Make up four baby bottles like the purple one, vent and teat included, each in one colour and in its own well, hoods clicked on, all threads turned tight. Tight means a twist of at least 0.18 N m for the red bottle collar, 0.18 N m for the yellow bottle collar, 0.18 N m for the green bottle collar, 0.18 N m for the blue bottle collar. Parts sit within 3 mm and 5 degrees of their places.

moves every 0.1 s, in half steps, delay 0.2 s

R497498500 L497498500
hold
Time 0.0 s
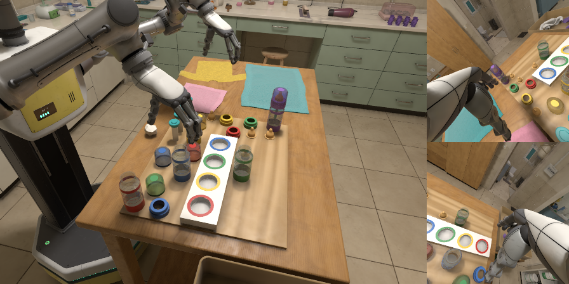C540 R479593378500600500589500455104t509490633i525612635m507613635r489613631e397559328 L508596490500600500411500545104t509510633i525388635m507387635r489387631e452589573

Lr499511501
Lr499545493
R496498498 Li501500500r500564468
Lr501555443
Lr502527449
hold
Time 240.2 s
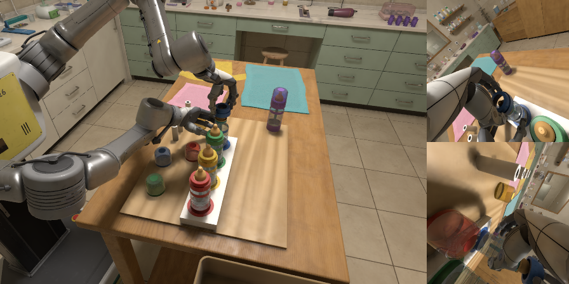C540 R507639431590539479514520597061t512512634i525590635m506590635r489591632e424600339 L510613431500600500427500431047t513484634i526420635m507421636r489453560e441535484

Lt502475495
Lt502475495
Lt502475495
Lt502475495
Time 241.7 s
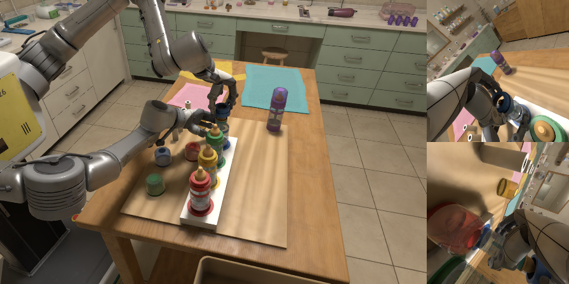C540 R508640431590539480514519597054t513515634i525586635m506586635r489587632e424601338 L510613431500600500427500431047t513484634i526420635m507421635r489453560e441535483

Ri500501500m500495500r500494500 Lt502475495i498511498
Ri500501500m500495500r500494500 Lt502475495
Ri500502500m500495500r500494500 Lt502475495
R499496498t500508500i500496500m500499500r500497500 Lt502475495
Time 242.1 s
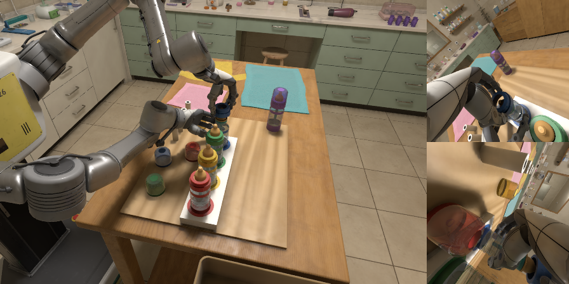C540 R508640431590539480514519597053t512513634i525584635m506581635r489581632e424601338 L510613431500600500427500431047t513484634i526420635m507421635r489453560e441535483

Rt501517498i499491499m500497499 Lt502475495
Rt502526496i499486498m500495498 Lt502475495
Rt501523496m500493497r500498499 Lt502475495
Rt501523496i499485498m500490498r500494498 L499504498t502475495
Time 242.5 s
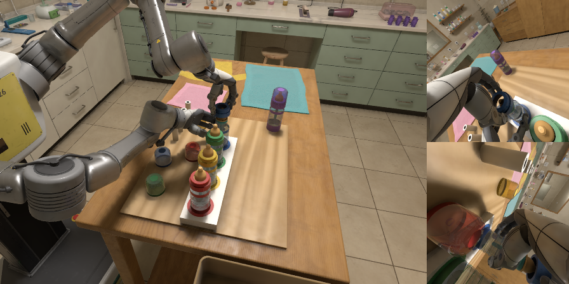C540 R508640431590539480514519597050t513516634i525583635m506581636r489578632e424601338 L510613431500600500427500431047t513484634i526420635m507421635r489453560e441535483

Rt501523496m500490498 L499512498t502475495
Rt501523496r500496499 L499520498t502475495
Rt501524496 L497524500t503475495
Rt501524496 L496522498t503475495
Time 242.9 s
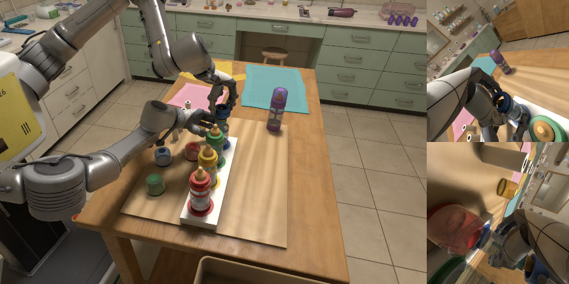C540 R508640431590539480514519597049t513516634i525582635m507580636r489577631e424601338 L510615431500600500427500431047t513484634i526420635m507421635r489453560e442536483

Rt501524496 L496518498t503475495
Rt501524496 L497520500t503474495m499513497
R499498498t501524495 L497520500t503474495
Rt501524495 L497514500t503474495
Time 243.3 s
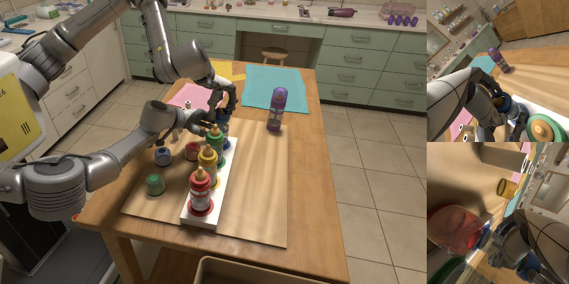C540 R508640431590539480514519597049t513516634i525582636m507580636r489577631e424601338 L510619430500600500427500431047t513484634i526421635m507422634r489453560e443538483

Rt501524495i499487497 L496502498t503474495
Rt501525496 Lt502475495
Rt501524496 Lt502475495
Rt501525496 Lt502475495
